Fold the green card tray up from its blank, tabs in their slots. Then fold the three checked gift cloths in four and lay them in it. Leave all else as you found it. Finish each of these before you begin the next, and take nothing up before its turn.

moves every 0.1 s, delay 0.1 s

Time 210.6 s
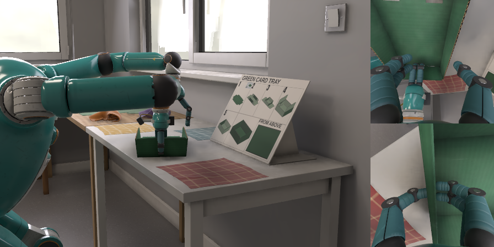C510 R480594608500600500495500600007t500489628i512512631m488513630e485533534 L491573638501595469600501506084t500553646i512453646m488452647e421520684

L526500487t500497499i500499500m500500499
L520500485500500500500t500499500m500499500
L514500483499500500500
L510500482498500500500
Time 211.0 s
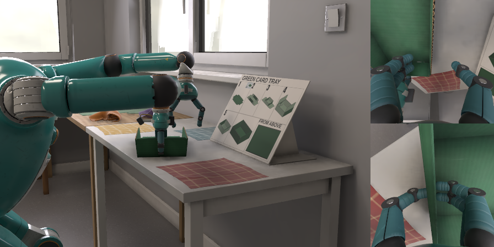C510 R480594608500600500495500600007t500489628i512512631m488513630e485533534 L502573633501595469600501506078t500548645i512453646m488454646e430521672

L508501481497500501500
L507501480496500501500
L506502479496500501500
L505503479496500501500
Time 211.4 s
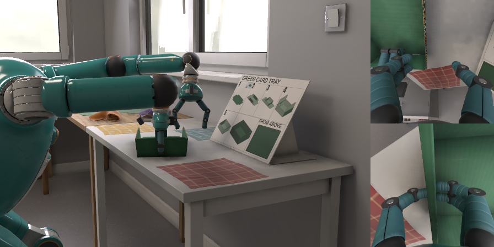C510 R480594608500600500495500600007t500489628i512512631m488513630e485533534 L506573624500594465600502506080t500549645i512452646m488452647e434523665

L503503479497500501500
L502503481497500501500
L501502481
L500502483498499500500
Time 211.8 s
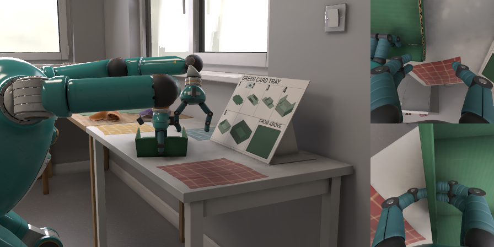C510 R480594608500600500495500600007t500489628i512512631m488513630e485533534 L507574615498592460600504505080t500549645i512452646m488452647e437525660

L498502485498500500500e502498497
L499502491498500501500
L500500497
L500499500
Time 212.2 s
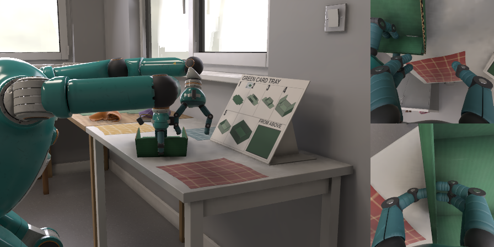C510 R480594608500600500495500600007t500489628i512512631m488513630e485534534 L507575609498591458600505506080t500549645i512452646m488452647e437525658

hold
hold
L500502500
L500503500
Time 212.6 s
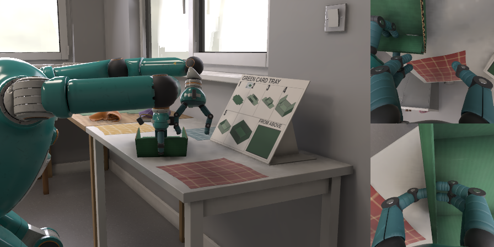C510 R480594608500600500495500600007t500489628i512512631m488513630e485534534 L507575609497590457600506506080t500549645i512452646m488452647e437525658

L500503501
L500503500
L500504500
L500504500
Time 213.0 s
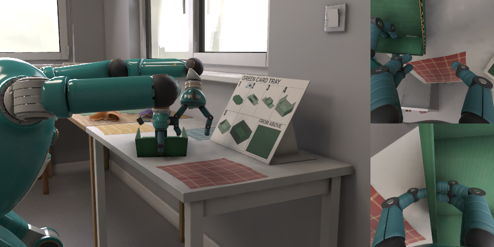C510 R480594608500600500495500600007t500489628i512512631m488513630e485534534 L507576609497590457600506506080t500549645i512452646m488452647e437525658

L500503500
L500503500
L500504500
L500506500
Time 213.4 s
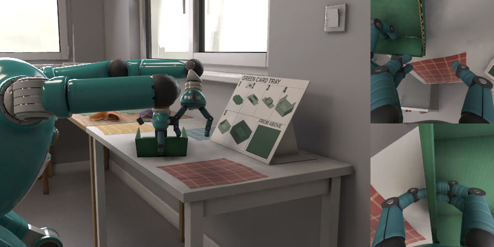C510 R480594608500600500495500600007t500489628i512512631m488513630e485534534 L507577609497590457600506506080t500549645i512452646m488452647e437526658

L500507500
L500508500i500500501
L500509500
L500510500
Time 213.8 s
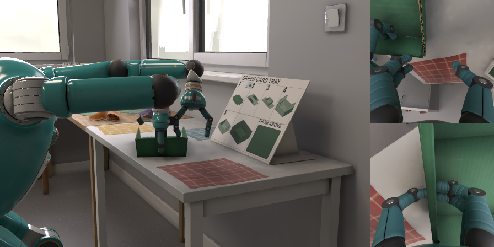C510 R480594608500600500495500600007t500489628i512513631m488513631e485534534 L507578609497590457600506506080t500549645i512452646m488452647e438526657

L500511500i500500502
L500512500
L500513500
L501514500i500499502
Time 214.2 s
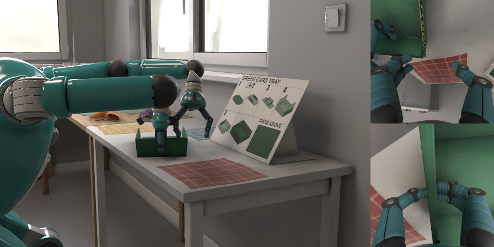C510 R480594608500600500495500600007t500489628i512513631m488513631e485534534 L507578609496590457600507506080t500549645i512453646m488452647e438527657

hold
Li500499503
hold
hold
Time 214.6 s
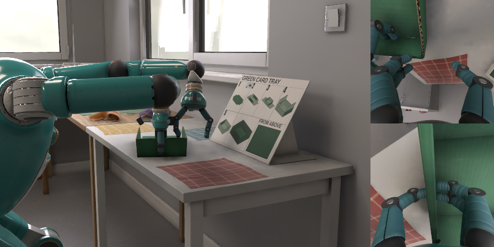C510 R480594608500600500495500600007t500489628i512513631m488513631e485534534 L507578609495590457600508506080t500549645i512452646m488452647e438527657

hold
hold
Rt500501500i500499500m500499499 L500512499t500501500i500498502m500499500
Rm500500499 L500504501t500510500i500488502m500491500
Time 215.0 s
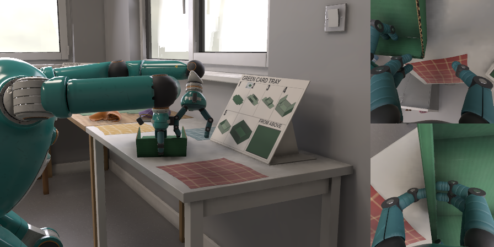C510 R480594608500600500495500600007t500489628i512513631m488513631e485534534 L507578609495590457600508506080t500549645i512452647m488452647e438527656

R501499501t500499500i500501500m500501500 L501496503501500497500t500515500i500477500m500482500
R500498501t500498500i500502500m500502500 L501492504501500497500t500525500i500465496m500476500
R500497500t500497500i500503500m500503500 L501489508501500497500i500477496
Rt500496500i500504500m500504500 L500492514503500497500i500492498
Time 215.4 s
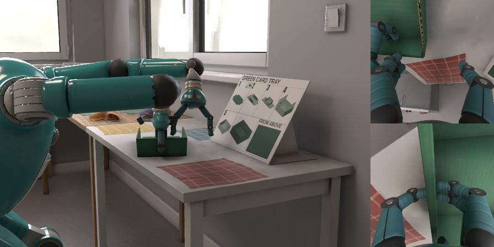C510 R480593608500600500495500600010t500487629i512514631m488514631e485533534 L507576611497591458600506505123t500569646i512426646m488432647e437526658

R500498500t500494500i500505499m500504500 L499496520504500497500t500503499i500504501
R500497500 L498498528505500497500
R500497500m500502500 L496499533505500497500
R500497500t500498501i500501500 L494499536505500497500
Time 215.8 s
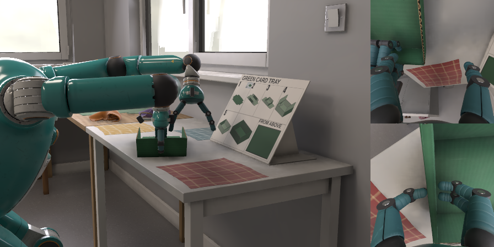C510 R480592608500600500495500600020t500482629i512519630m488518631e485533534 L506574621501593464600501506126t500575645i512426646m488426647e435523663

R500497500 L492500537506500497500
R500497500 L490500534505500498500
R500497500 L488500532505500500500
R500497500 L486500531505500501500
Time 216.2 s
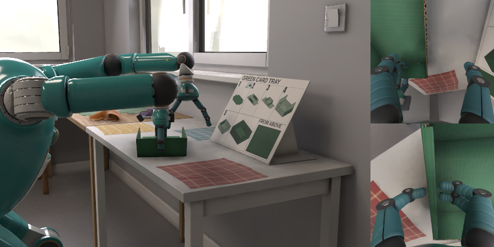C510 R480591608500600500495500600022t500480630i512519631m488519631e485532534 L503574636504596471600497506126t500575645i512426646m488426647e429521674

R500497500 L485500531504500500500
R500497500 L485501531504500500500
R500497500 L484502530504500501500
R501497500 L484502528504500501500
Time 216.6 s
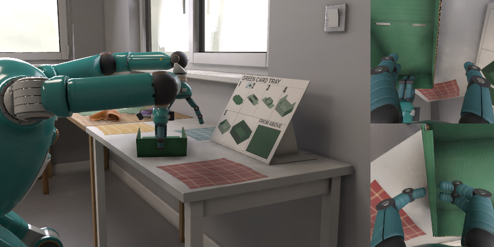C510 R480589608500600500495500600022t500480630i512519631m488519631e485532534 L496574650504597477600497505126t500575645i512426646m488426647e422519682

R500497500 L483502528504500501500e484494515
R500497500 L482502527504500501500
R500497500 L481502525504500500500
R500497500 L481503523504500500500
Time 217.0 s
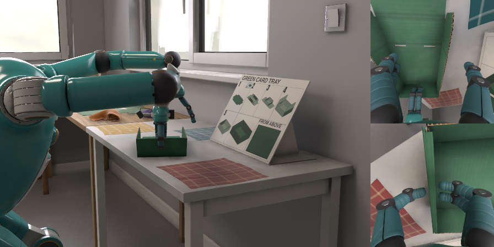C510 R480588608500600500495500600022t500480630i512519631m488519631e485531534 L489575662503598483600498505126t500575645i512426646m488426647e415517689

L482503522504500500500
R500498500 L483502519503500501500
R500498500 L483502517503500501500
R500498500 L484502515
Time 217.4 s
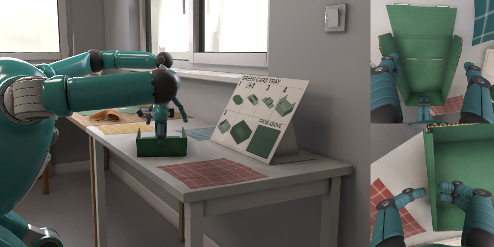C510 R480587608500600500495500600022t500480630i512519631m488519631e485530534 L481576671503599488600497505126t500575645i512426646m488426647e407517695

R500498500 L487502513502500500500
L493502508
L497501502
hold
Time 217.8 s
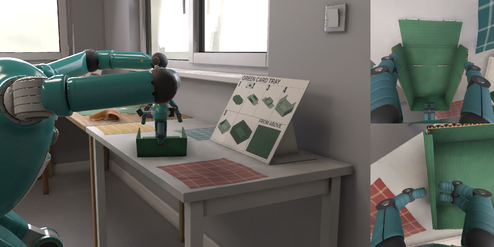C510 R480586608500600500495500600022t500480630i512519631m488519631e485530534 L476577676503599491600497505126t500575645i512426646m488426647e401517699

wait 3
Lt500502499i500498499m500498499
Lt500509495i500491496m500491495
Lt500518488i500481489m500481489
Lt500523483i500476484m500475484
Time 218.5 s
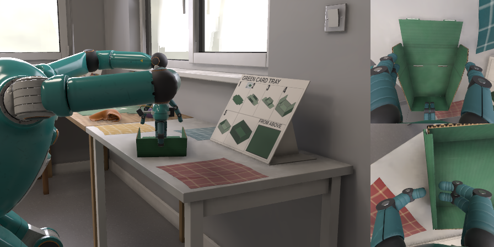C510 R480586608500600500495500600022t500480630i512519631m488519631e485530534 L476577675503599490600497505126t500579643i512422644m488422645e401517699

Lt500519485i500479486m500479486
Lt500512490
hold
Lm500498498
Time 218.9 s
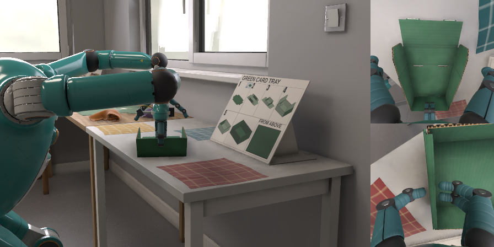C510 R480586608500600500495500600022t500480630i512519631m488519631e485530534 L476577675503599490600497505126t500601627i512398629m488399630e401517699

hold
Rt500506500i500495500m500495500 L500502500
L500504499
Ri500495500m500495500 L500507499500500501500
Rt500503500i500495500m500495500 L500509498
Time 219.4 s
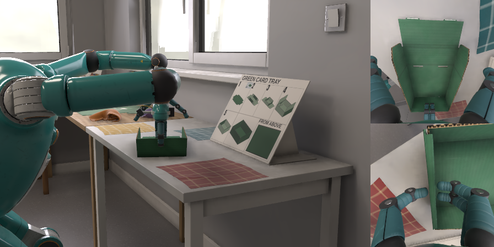C510 R480586608500600500495500600014t500485630i512515631m488515631e485530534 L476578675503600490600497505126t500602626i512397629m488398629e401517699

Rt500502500i500495500m500495500 L500510498500499501500
Rt500503500i500495500m500495500 L500510498
Rt500503500i500495500m500498500 L500510497
Rt500502498i500498499m500498499 L500511497499500501500
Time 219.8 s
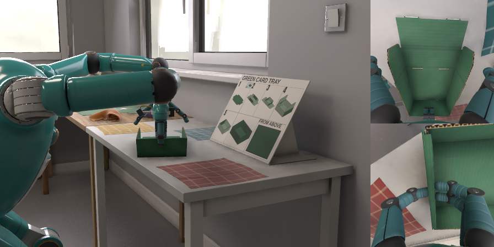C510 R480586608500600500495500600007t500487630i512511631m488511631e485530534 L476582674502600491600499506126t500602626i512397629m488398629e402519699

Rt500507494i500494496m500493496 L500511498
Rt500513490i500490493m500489493 L500510498
Rt500514490i500489492m500488492 L500508497500499500500
Rt500514491i500488493m500488493 L500507498
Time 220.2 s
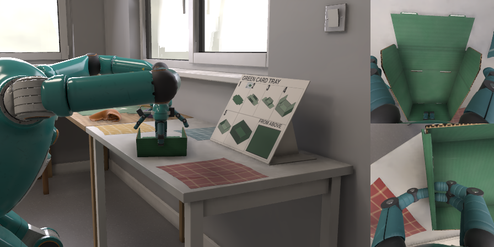C510 R480586608500600500495500600004t500488628i512510630m488510630e485530534 L476587673501599490600500506126t500602626i512397629m488398629e403521699

Ri500488494 L500506499e502500499
L500503500e500496499
Le499498500
hold
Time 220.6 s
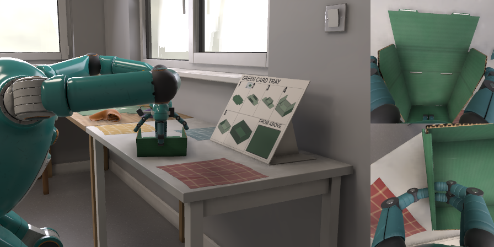C510 R480586608500600500495500600004t500488628i512510630m488510630e485530534 L476589673501599490600500507126t500602626i512397629m488398629e404521698

hold
hold
L500499500499501500500t500496504i500505503m500505503
Lt500488510i500514508m500513508
L500500500498501501500t500488510m500513508
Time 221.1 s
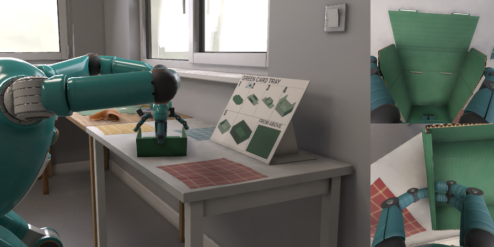C510 R480586608500600500495500600004t500488628i512510630m488510630e485530534 L476588673501599489600500506126t500601626i512398630m488399629e404521699

R500501500 L500500500t500486510i500511506m500499499
L500500500498501500500t500502498i500511507
Li500511508
L500500500498501500500t500496502i500501500m500504503
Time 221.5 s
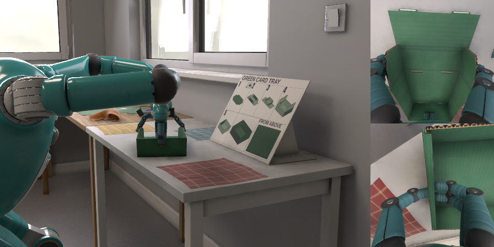C510 R480586608500600500495500600004t500488628i512510630m488510630e485530534 L476588673500599487600501505126t500589636i512412638m488404633e404521699

Lt500484509i500506502m500512507
L500500500498501500500t500473513i500513504m500520510
L500499500t500476510i500519506m500519509
L500500500499501500500t500482507i500521507m500517507
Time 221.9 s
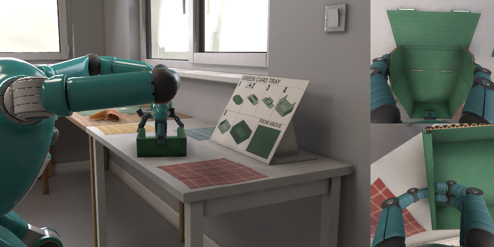C510 R480587608500600500495500600004t500488628i512510630m488510630e485530534 L476588673500599484600501504126t500581640i512420641m488413638e403521699

L500500499498501500500t500482506i500522507m500520508
L500500499498501500500t500478507i500523508m500524509
R500501500 L500499500498501500500t500479504i500519505m500522508
Lt500482501i500511502m500519506
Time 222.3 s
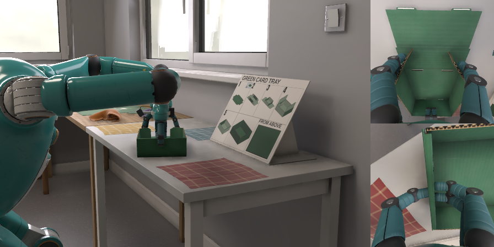C510 R480587608500600500495500600004t500488628i512510630m488510630e485530534 L476588673500598482600501503103t500559649i512444650m488433647e403522699

L500499500499501500500t500485498i500507499m500516504
L500499500498501500500t500489497i500505498m500513501
L500499500498501500500t500489496i500506497m500512499
L500500500498501500500t500489495i500508496m500513496
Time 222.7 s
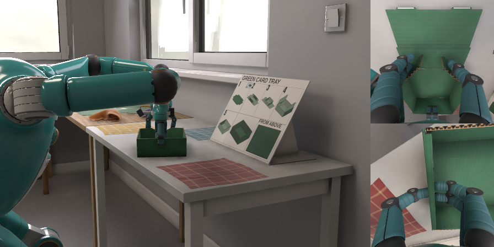C510 R480587608500600500495500600004t500488628i512510630m488510630e485530534 L476587672500598479600501501068t500539650i512457651m488451653e403522699

L500500499t500485493i500516494m500518494
L500499499499501500500t500478492i500521493m500522492
L500499500498501500500t500483495i500518495m500518494
R500501500 L500500500498501500500t500493500i500509499m500509498
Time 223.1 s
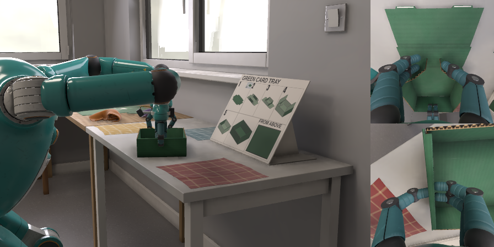C510 R480587608500600500495500600004t500488628i512510630m488510630e485530534 L476587672499597477600501500035t500523643i512473645m488469647e403523699

L500500500499501500500t500501503i500502502m500502501
L501499500499501500500t500506504i500498503m500498502
L501499500498501500500m500499501
L500499499498501500500t500502502i500500501
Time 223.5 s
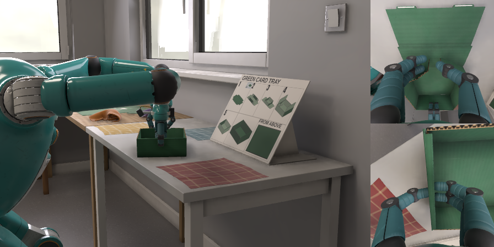C510 R480587608500600500495500600004t500488628i512510630m488509630e485530534 L476587672499597475600501498020t500516643i512481645m488477646e403523699

R500502501 L500499499498501500500m500501500
L500500499498501500500t500501501
Rt500513492i500488492
L501499500499501500500i500501500
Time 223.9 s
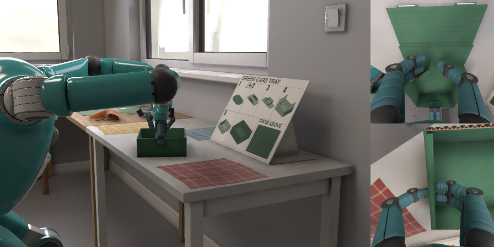C510 R480587608500600500495500600004t500488628i512510630m488509630e485530534 L476586672499596472600501497022t500518645i512481646m488476646e403524700

L501499500498501500500
L500500500498501500500
L500500500498501500500
L500499500498501500500
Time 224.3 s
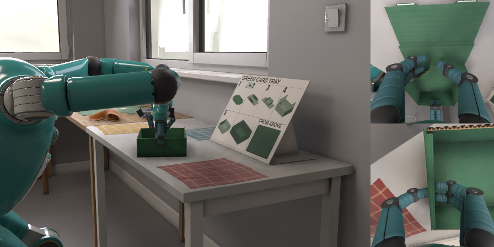C510 R480587608500600500495500600004t500488628i512510630m488509630e485530534 L476586672498595470600500495022t500518645i512481646m488477646e403524700

R500502500500499500500
L500500500499501500500
L500499500498501500500
L501499499498501500500
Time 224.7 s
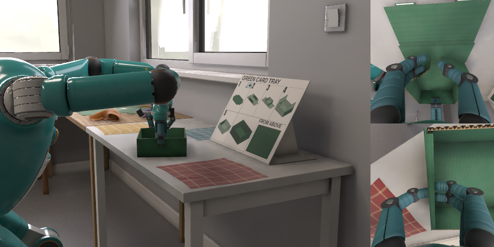C510 R480587608500600500495500600004t500488629i512510630m488509630e485530534 L476586672498595468600500494022t500518645i512481646m488477646e403524700

R500503501 L501499499498501500500
hold
L500500500i500499500
hold
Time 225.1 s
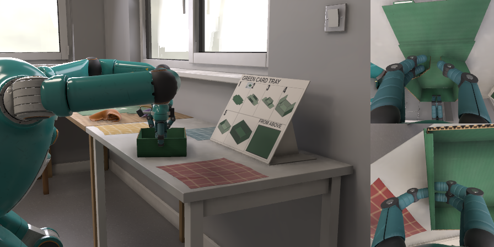C510 R480587608500600500495500600004t500488628i512510630m488509630e485530534 L476586672497594466600500493022t500518645i512481646m488477646e403525700

hold
L501500499t500504501i500497501m500497501
L501500498t500517502i500485502m500486502
L501500496t500531501i500471501m500474501
L501500495t500532500i500469500m500473500
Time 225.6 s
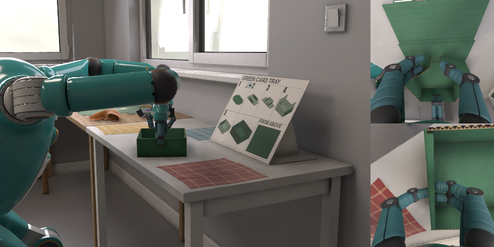C510 R480587608500600500495500600004t500488628i512510630m488509630e485530534 L476585671497594466600500493038t500527646i512474648m488470647e403525700

L501500495t500527498m500477498
L501500495t500519497i500489498m500484497
L501501495t500513497m500490498
L501501494t500507498
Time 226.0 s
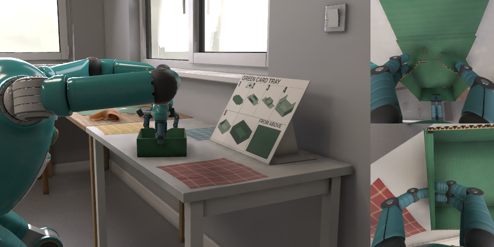C510 R480587608500600500495500600004t500488628i512510630m488509630e485530534 L476585669497594466600500493097t500559645i512448647m488443646e404525699

L501500494t500502499i500499500
L501500494t500499500m500501500
L501500494t500497500m500503500
L501500494t500491502i500504500m500506501
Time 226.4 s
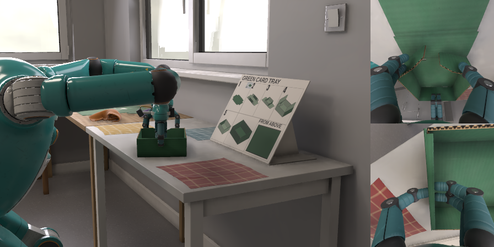C510 R480587608500600500495500600004t500488628i512510630m488509630e485530534 L476586667497594466600500493102t500562643i512446647m488439645e404525699

L501500493t500484502i500509500m500511502
L501500493t500478502i500514501m500516503
L501500493t500479500i500513500m500517502
L502500493t500489500i500506500m500512501
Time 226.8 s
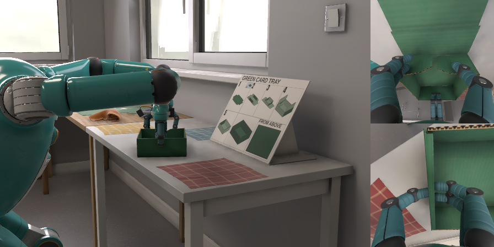C510 R480587608500600500495500600004t500488628i512510630m488509630e485530534 L477585664497594466600500493076t500545646i512456647m488448647e405525699

L501501494t500501500i500498500m500506500
L501501494t500508501i500493501m500499500
L501500494t500511500i500491500m500495499
L501500494t500510500m500494499
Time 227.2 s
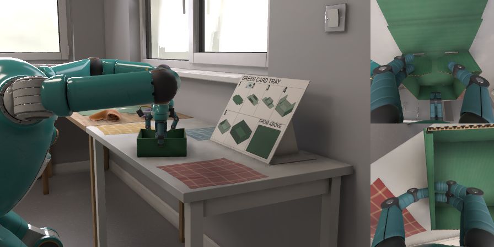C510 R480587608500600500495500600004t500488628i512510630m488509630e485530534 L477585662497594466600500493069t500542646i512456647m488455647e405525698

L501500494t500508500i500494500m500494500
L501500495t500506500i500496500m500495500
L501500495t500505500i500497500
L501501495
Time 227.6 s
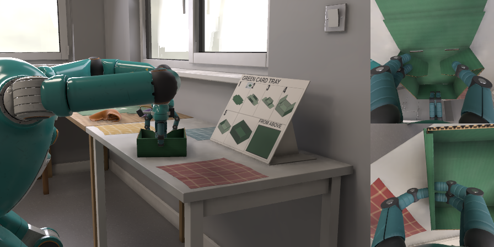C510 R480587608500600500495500600004t500488628i512510630m488509630e485530534 L477585659497594466600500493083t500550646i512449647m488450647e406525698

L501500496m500498500
L501500498501500500500i500499500
Lt500502500
hold
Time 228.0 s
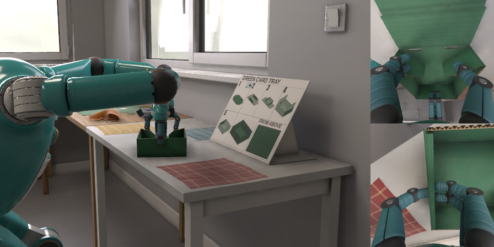C510 R480587608500600500495500600004t500488628i512510630m488509630e485530534 L478585658497594467600500493086t500552646i512448647m488449647e407524697

hold
hold
L500500499
L500500498m500498500
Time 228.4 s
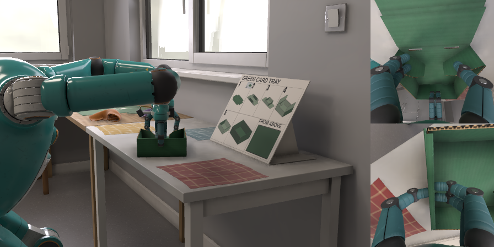C510 R480587608500600500495500600004t500488628i512510630m488509630e485530534 L478585658497594467600500493087t500552646i512448647m488449647e407524697

L500500502
L501500507
L500500511i500499499
L500500513
